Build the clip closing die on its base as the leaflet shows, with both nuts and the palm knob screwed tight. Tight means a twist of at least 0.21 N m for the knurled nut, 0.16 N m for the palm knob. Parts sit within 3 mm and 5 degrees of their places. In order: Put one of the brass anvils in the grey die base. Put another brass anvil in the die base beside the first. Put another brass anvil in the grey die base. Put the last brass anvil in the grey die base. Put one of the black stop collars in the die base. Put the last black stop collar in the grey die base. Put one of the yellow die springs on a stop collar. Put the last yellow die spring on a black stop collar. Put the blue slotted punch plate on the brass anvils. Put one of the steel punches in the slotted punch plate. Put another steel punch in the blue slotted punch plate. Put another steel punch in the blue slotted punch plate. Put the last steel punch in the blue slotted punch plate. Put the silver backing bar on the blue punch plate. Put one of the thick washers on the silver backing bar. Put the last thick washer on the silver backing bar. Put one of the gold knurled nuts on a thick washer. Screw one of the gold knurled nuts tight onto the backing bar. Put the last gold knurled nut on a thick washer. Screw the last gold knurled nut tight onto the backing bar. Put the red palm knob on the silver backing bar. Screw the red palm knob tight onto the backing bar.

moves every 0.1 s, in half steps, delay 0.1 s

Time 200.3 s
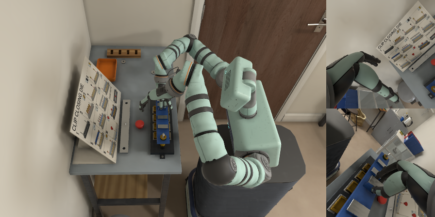C552 R513765461500600502499502400015t513524604i521551606m505552605e546740544 L505701407500600500600500504080t513510603i518411604m503410605e550680339

R502522498
R502520498
R504514499
R504510499
hold
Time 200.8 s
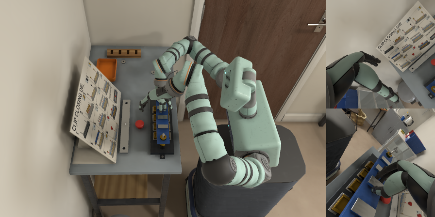C552 R513771461501600502499502400015t513524604i521551606m505552605e546743545 L505701407500600500600500504080t513510603i518411604m503410605e550680339

hold
hold
R502498500t502511497i498493498m500496498
Rt500501500i500500501m500499500
Rt500499500i500501500m500501500
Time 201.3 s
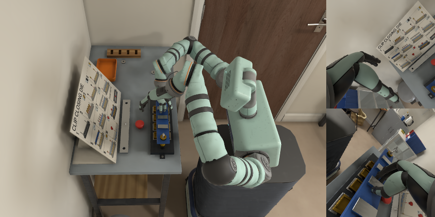C552 R513771461501600501499501400016t512523605i521551606m505553605e546743545 L505701407500600500600500504080t513510603i518411604m503410605e550680339

Rt500499500i500502500m500502500
R502500498t500499500i500503500m500502500
Rt500498500i500504500m500503500
Rt501496499i500510499m500505500
Ri500510499m500504500
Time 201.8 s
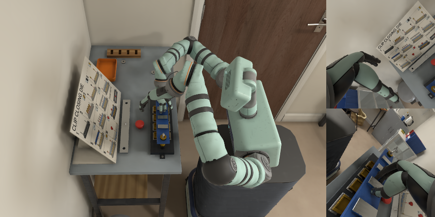C552 R513772461501600501499501400023t512520605i521554605m505557605e546744545 L505701407500600500600500504080t513510603i518411604m503410605e550680339

Rt500499499i499509499
Rt500501500i499505500
Ri499501501m500502501
Ri500497501
hold
Ri500496500
